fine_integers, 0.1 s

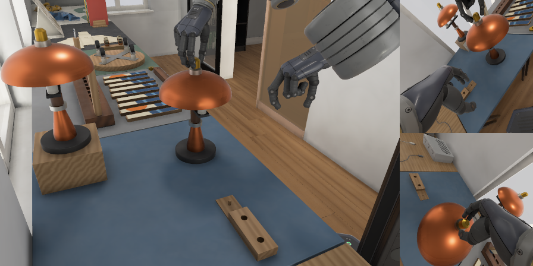R 551 25 1080, 0 -1 -100, 40 92 -1, 32, tips 15 24 124, 24 70 125, 6 70 125, -9 40 66, -22 39 59. L 295 141 1033, 1 0 -100, -98 -20 -1, 55, tips 15 -12 124, 24 -82 126, 6 -82 126, -10 -40 66, -22 -39 59. Base. Camera 379 851 1348, 16 -85 -51, -98 -19 0
55108,2532,107998,-6382,-30738,114,3158,1494,2363,12408,2367,6996,12500,585,7046,12536,-944,3964,6603,-2169,3921,5938,29467,14135,103306,-24308,19820,-41,5533,1459,-1161,12444,2375,-8197,12581,644,-8192,12554,-973,-4032,6585,-2171,-3899,5946,0,0,0

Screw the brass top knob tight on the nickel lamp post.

55128,2524,108051,148,-31398,123,3133,1506,2348,12410,2366,6956,12492,581,7102,12537,-943,3966,6616,-2160,3926,5970,29467,14131,103298,-24312,19823,-42,5566,1469,-1132,12445,2374,-8215,12582,642,-8207,12556,-973,-4015,6517,-2154,-3898,5956,0,-11,2
